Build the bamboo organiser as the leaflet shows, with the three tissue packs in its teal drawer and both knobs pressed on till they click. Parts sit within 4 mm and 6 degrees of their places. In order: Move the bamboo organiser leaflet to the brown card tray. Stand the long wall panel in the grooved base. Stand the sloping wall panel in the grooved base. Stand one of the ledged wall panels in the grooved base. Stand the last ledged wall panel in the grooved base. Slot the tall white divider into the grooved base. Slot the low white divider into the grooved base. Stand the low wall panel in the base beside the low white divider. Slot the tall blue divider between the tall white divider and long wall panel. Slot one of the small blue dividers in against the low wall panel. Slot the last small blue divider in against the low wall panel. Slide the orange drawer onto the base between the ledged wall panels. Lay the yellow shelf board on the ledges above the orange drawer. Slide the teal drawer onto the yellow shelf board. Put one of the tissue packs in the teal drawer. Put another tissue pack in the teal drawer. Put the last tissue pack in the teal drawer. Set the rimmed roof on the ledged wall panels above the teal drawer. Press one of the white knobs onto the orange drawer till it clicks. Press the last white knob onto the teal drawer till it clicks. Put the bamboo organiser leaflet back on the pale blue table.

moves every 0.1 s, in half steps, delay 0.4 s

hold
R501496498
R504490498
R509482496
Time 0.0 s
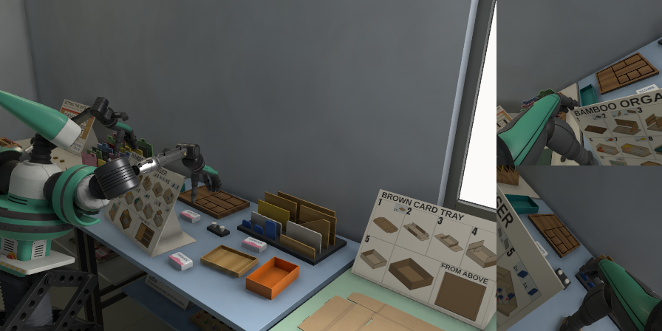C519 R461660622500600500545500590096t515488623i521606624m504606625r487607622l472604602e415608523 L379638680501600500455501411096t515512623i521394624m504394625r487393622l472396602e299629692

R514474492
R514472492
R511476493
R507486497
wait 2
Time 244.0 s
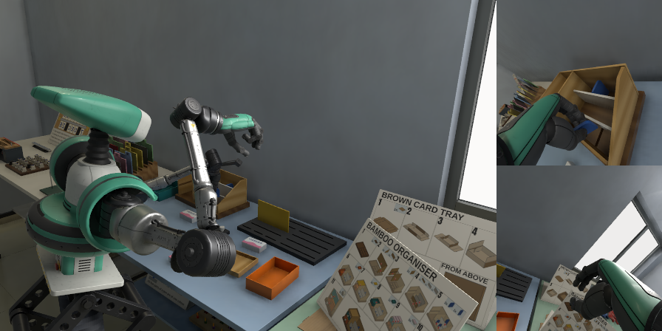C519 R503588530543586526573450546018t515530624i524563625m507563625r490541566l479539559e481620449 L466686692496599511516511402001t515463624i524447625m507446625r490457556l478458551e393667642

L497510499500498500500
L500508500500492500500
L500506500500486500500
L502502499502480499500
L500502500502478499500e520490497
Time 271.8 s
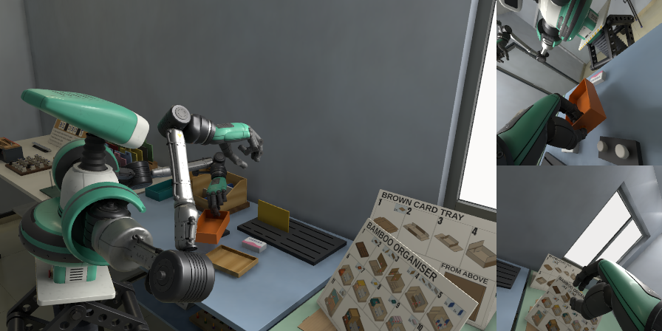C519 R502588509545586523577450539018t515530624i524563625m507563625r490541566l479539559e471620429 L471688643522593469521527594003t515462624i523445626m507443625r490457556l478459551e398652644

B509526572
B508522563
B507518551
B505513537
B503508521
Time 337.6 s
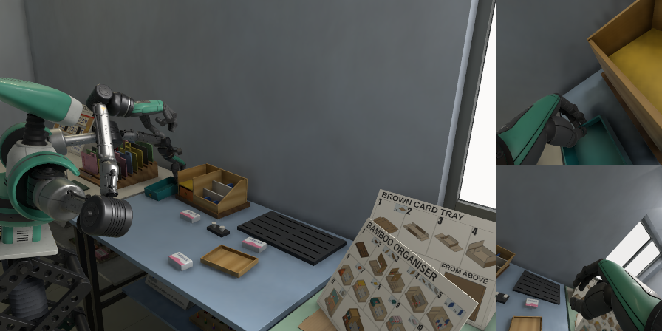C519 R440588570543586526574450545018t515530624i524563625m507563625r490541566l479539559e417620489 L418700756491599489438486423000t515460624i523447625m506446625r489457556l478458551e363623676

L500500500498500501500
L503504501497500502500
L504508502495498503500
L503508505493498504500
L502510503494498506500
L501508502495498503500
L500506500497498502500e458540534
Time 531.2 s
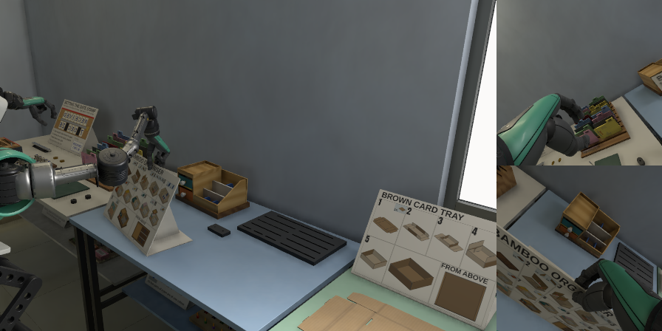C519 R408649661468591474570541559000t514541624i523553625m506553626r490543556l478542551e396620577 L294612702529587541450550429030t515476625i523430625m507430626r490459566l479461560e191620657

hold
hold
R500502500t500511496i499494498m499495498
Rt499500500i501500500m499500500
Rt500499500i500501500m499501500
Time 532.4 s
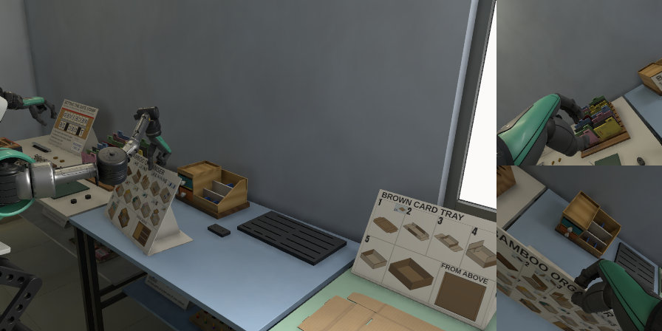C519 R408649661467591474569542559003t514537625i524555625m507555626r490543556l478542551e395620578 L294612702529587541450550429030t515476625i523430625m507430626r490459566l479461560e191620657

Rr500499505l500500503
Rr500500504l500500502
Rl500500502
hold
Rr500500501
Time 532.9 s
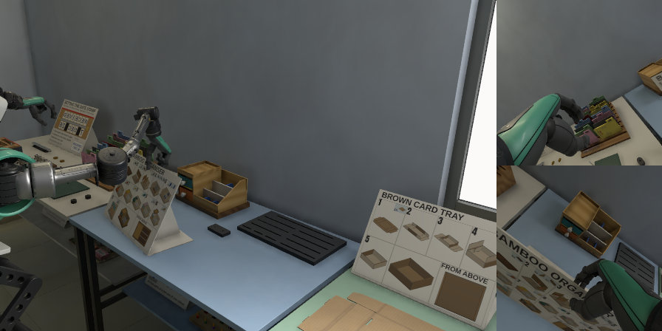C519 R408649661467591474569542559021t515529625i524564626m506564625r490540562l479539557e395620578 L294612702529587541450550429030t515476625i523430625m507430626r490459566l479461560e191620657

R500498500
R503492502
R506484505
R509470507
R511460509
R504452501504500495500
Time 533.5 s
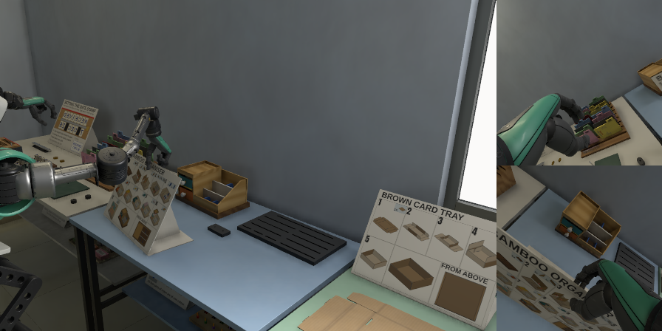C519 R409649661467591474569542559020t515529624i524564625m506564625r490540566l478539559e395620578 L294612702529587541450550429030t515476625i523430625m507430626r490459566l479461560e191620657

R496448489507500491500
R482446471514500483500e530488449
R470446454517500478500
R462448445520500478500
R462452448519500479500
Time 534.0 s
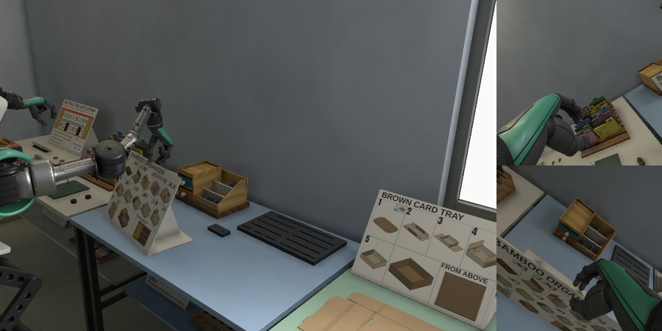C519 R410641662469592475570540559020t515529624i524564625m506564625r490540566l478539559e393615581 L294612703529587541450550429030t515476625i523430625m507430626r490459566l479461560e191620657

R470464461515500484500
R480476474509500489500
R490490487
R497496495
hold
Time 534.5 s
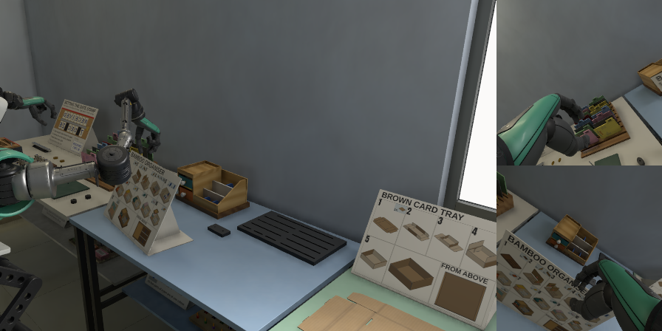C519 R404628652487599490576516563020t515529624i524564625m506564625r490540566l478539559e401614566 L294612702529587541450550429030t515476625i523430625m507430626r490459566l479461560e191620657

R500498500500500500500
hold
hold
hold
hold
hold
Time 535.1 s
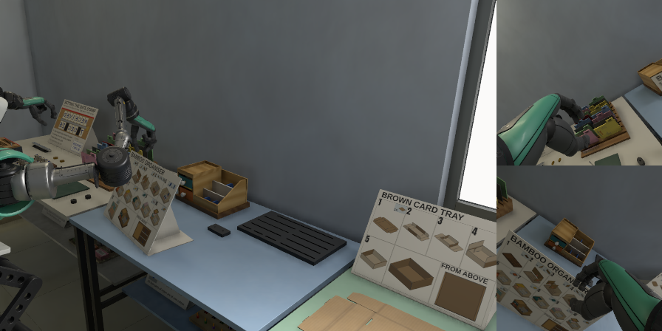C519 R402626649490599493576512564020t515529624i524564625m506564625r490540566l478539559e402614562 L294612702529587541450550429030t515476625i523430625m507430626r490459566l479461560e191620657

R500500503
hold
hold
hold
hold
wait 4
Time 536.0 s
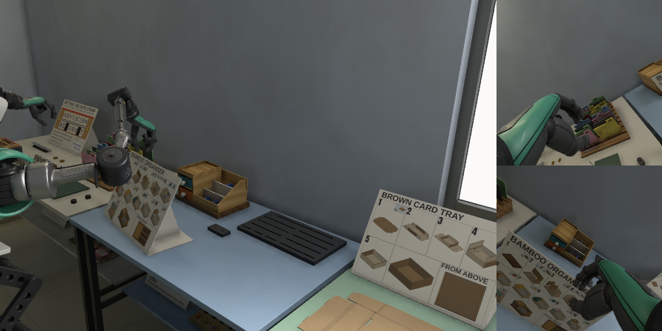C519 R402626650490599493576512564020t515529624i524564625m506564625r490540566l478539559e402614562 L294612702529587541450550429030t515476625i523430625m507430626r490459566l479461560e191620657

hold
hold
hold
hold
hold
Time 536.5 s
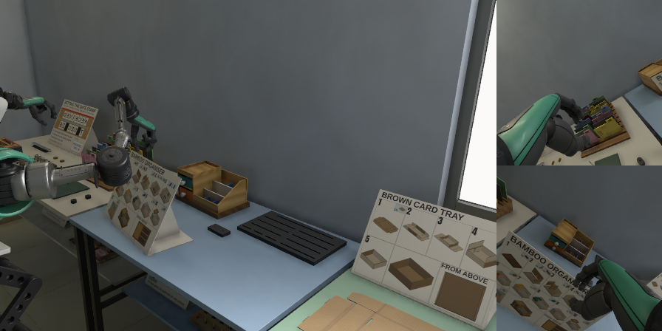C519 R402626650490599493576512564020t515529624i524564625m506564625r490540566l478539559e402614562 L294612702529587541450550429030t515476625i523430625m507430626r490459566l479461560e191620657

done
